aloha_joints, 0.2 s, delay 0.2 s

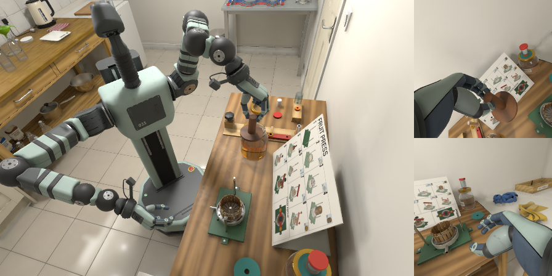R joints 116 62 51 119 8 7 -15, 520 -119 151, 5 82 -56, 100 -7 -1, 30, tips 12 18 104, 20 61 106, 5 61 105, -8 34 55. L joints 162 10 35 76 70 -37 0, 540 217 419, 11 -13 -99, -77 -64 0, 16, tips 13 -23 104, 20 -53 105, 4 -50 106, -9 -36 47. Torso joints 665. Base. Camera 920 -127 894, -61 29 -74, 53 84 -10
[2.821, 0.177, 0.605, 1.323, 1.213, -0.644, -0.006, 0.20, 0.013, -0.023, 0.104, 0.020, -0.053, 0.105, 0.004, -0.050, 0.106, -0.009, -0.036, 0.047, 2.016, 1.077, 0.887, 2.076, 0.135, 0.131, -0.267, 0.37, 0.012, 0.018, 0.104, 0.020, 0.061, 0.106, 0.005, 0.061, 0.105, -0.008, 0.034, 0.055, 0.665, 0.000, 0.000, 0.000]

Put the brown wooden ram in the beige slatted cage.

[2.689, 0.236, 0.766, 1.542, 1.142, -0.410, 0.202, 0.02, 0.014, -0.040, 0.099, 0.019, -0.044, 0.102, 0.004, -0.042, 0.102, -0.008, -0.036, 0.047, 2.017, 1.079, 0.887, 2.076, 0.136, 0.130, -0.267, 0.37, 0.012, 0.018, 0.105, 0.020, 0.061, 0.106, 0.005, 0.060, 0.105, -0.009, 0.033, 0.055, 0.665, 0.000, 0.000, 0.000]
